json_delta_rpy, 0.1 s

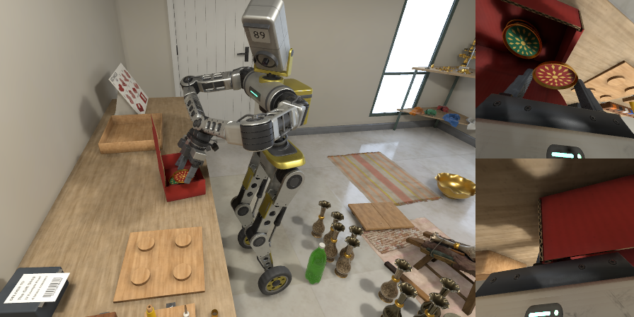R 448 -64 28, 57 1 -82, -4 100 -2, 9. L 450 158 113, 46 5 -88, -10 99 0, 83. Base. Camera 556 1011 706, -30 -80 -53, -94 33 3

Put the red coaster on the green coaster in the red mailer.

{"right": {"grip": 0.07}, "left": {"position": {"x": 2.7, "y": -21.8, "z": -8.7}, "rotation": {"roll": -0.4, "pitch": -0.1, "yaw": -0.7}, "grip": 0.67}}
